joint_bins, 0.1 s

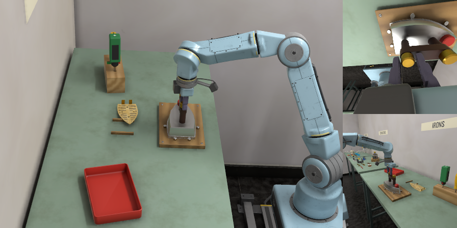R joints 50 25 42 89 -43 87 -38, 523 -177 139, 0 -1 -100, 13 -99 1, 31. Torso joints 373. Base. Camera 666 1386 1165, -5 -83 -56, -100 2 6

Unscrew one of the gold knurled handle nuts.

122 128 119 126 131 128 166 110 129 128 128 128
